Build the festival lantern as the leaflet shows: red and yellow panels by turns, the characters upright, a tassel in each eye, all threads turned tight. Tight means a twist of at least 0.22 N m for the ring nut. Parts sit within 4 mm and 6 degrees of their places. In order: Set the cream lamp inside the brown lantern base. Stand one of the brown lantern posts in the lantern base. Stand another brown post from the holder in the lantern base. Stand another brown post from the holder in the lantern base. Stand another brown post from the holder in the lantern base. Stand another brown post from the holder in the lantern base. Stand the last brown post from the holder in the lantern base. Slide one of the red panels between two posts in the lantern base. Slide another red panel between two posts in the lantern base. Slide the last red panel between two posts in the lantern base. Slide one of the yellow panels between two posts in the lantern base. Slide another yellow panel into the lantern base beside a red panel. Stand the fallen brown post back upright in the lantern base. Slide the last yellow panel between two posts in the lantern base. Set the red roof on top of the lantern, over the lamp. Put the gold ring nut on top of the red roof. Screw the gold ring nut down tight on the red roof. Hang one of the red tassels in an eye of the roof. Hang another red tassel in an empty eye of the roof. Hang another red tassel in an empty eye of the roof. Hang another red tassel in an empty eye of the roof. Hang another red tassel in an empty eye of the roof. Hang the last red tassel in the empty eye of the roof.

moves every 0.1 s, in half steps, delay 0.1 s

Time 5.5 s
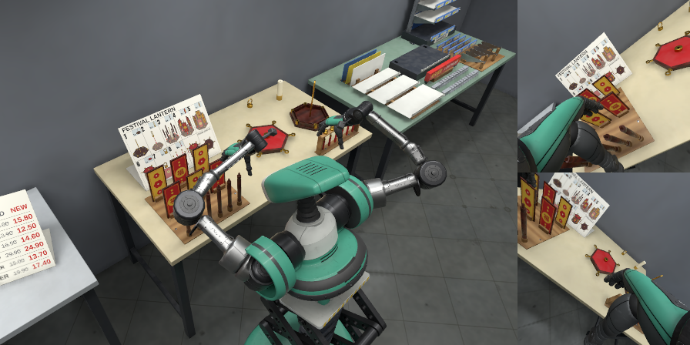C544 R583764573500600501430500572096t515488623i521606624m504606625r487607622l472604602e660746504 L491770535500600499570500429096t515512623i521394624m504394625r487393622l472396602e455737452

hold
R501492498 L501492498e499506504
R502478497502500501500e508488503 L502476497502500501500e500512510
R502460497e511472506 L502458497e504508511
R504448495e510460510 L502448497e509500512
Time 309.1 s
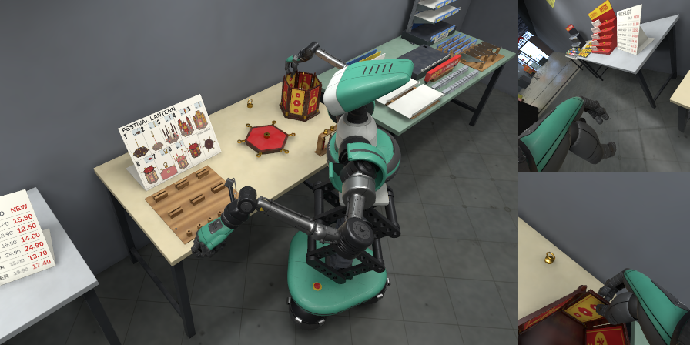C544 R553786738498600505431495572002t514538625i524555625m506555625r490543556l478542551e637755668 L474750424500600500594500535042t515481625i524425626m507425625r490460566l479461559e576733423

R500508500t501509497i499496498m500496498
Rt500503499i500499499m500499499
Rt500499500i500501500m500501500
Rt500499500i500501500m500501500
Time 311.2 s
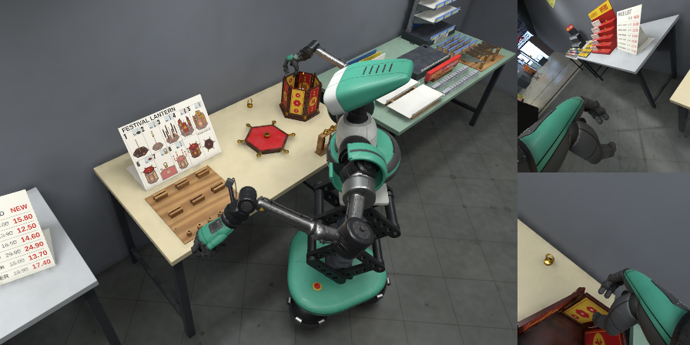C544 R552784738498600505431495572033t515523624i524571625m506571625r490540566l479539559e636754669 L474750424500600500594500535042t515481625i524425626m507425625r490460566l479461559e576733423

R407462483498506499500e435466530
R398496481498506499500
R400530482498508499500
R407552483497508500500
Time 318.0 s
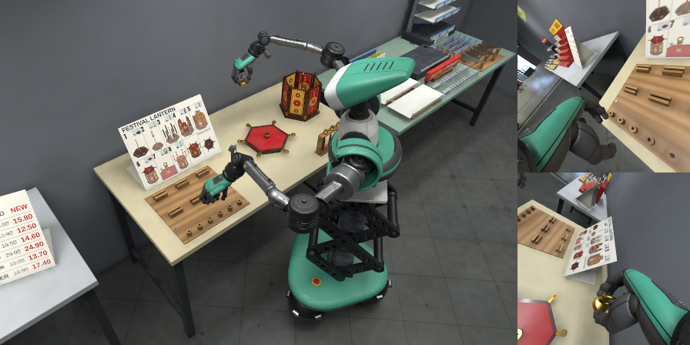C544 R489756667500600500406500465022t515527624i524564625m507565625r490542556l478542551e593726679 L468791510500600500597499523046t515483625i524423626m507423625r490460566l479461559e543733446

B488477431
B487475425
B485473422
B485473420
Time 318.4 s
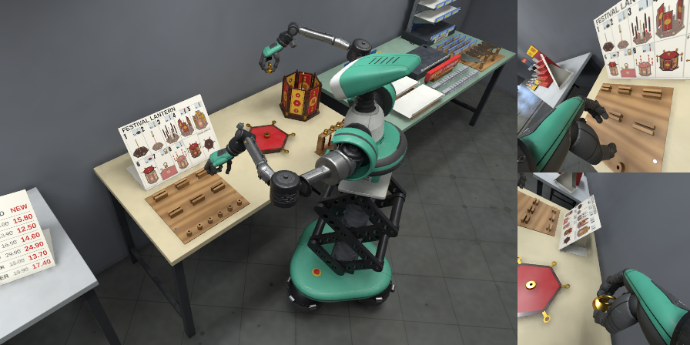C544 R521756698500600500401500484022t516527624i524564625m506565625r489543556l478542551e626726689 L470791549501600500600499503046t515483625i524423626m507423625r490460566l479461559e530733470

B485473420
B486474421
B487475425
B488477431
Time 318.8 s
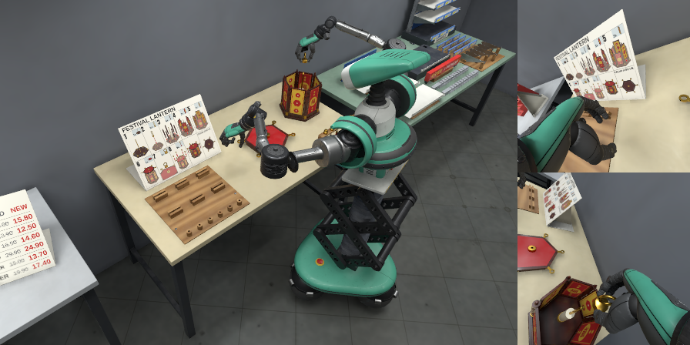C544 R573756728500600500401500511022t516527624i524564625m506565625r489543556l478542551e666726692 L484791597500600500597500477046t515483625i524423626m507423625r490460566l479461559e522733502

B489479439
B491482447
B493485457
B494489467
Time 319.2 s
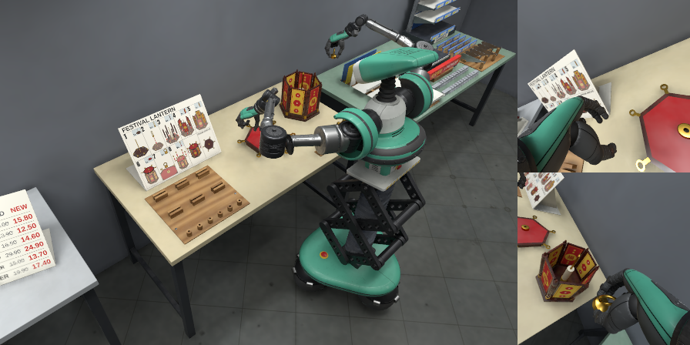C544 R610756740499600500404500528022t516527624i524564625m506565625r489543556l478542551e697726688 L500791626500600500592500460046t515483625i524423626m507423625r490460566l479461559e520733528

B496493479
Rt501516496i498493498 B499497490
Rt500512497i498495498m500492497
hold
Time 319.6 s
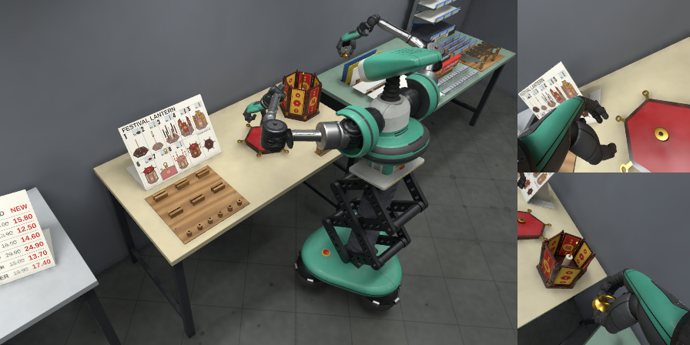C544 R622756742499600500406499533023t516527624i524564625m506565625r489543556l478542551e709726685 L506790635500600500590500456046t515483625i524423626m507423625r490460566l479461559e521733537

Rm500493497
Rt500514496i500494498m500492497
hold
hold
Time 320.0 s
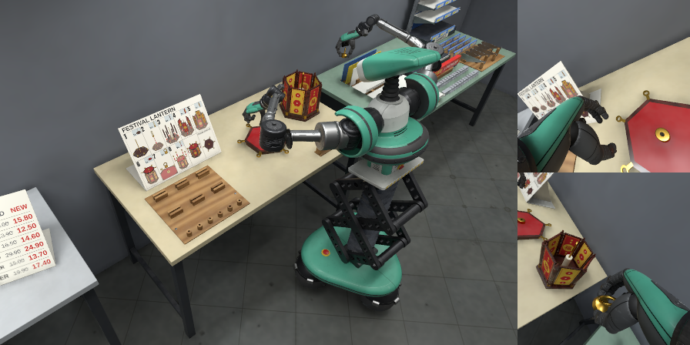C544 R621756742500600500406500533023t516527624i524564625m506565625r489543556l478542551e709726685 L505791635500600500590500456046t515483625i524423626m507423625r490460566l479461559e521733537

hold
Rt501515496 L516514515
L536526536
L550538550500502500500
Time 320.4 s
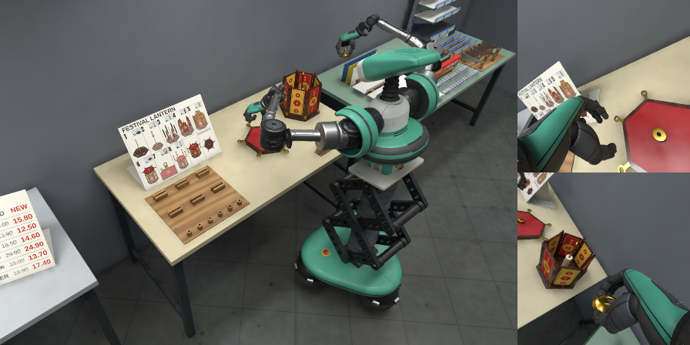C544 R621756742500600500406500533023t515527624i524564625m506565625r489543556l478542551e709726685 L508793637500600500590500456046t515483625i524423626m507423625r490460566l479461559e521733538

L558544556
L556550555e498510570
L548552548e502512568
L531548532
